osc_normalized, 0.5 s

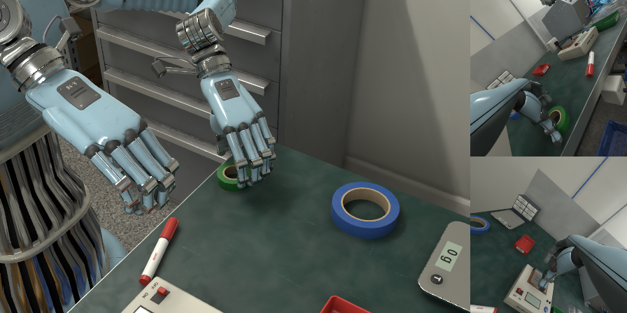R 594 -182 239, 0 0 -100, 100 0 0, 45, tips 16 58 127, 25 120 127, 6 120 127, -11 121 122, -27 124 106. L 543 113 39, 1 -1 -100, -86 50 -2, 83, tips 16 -39 127, 25 -138 127, 6 -139 127, -11 -140 123, -27 -142 107. Camera 1015 -577 747, -43 64 -64, 83 55 -1

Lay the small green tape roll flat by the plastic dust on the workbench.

[0.000, 0.000, 0.000, 0.000, 0.000, 0.000, 0.16, 0.000, 0.000, 0.000, 0.000, 0.000, 0.000, 0.000, 0.000, 0.000, 0.000, 0.000, 0.000, 0.000, 0.000, 0.000, 0.004, 0.000, -0.099, 0.000, 0.000, 0.000, -0.18, 0.002, -0.064, 0.005, -0.001, 0.058, 0.001, -0.001, 0.055, -0.001, 0.000, 0.057, -0.001, -0.005, 0.051, -0.001]
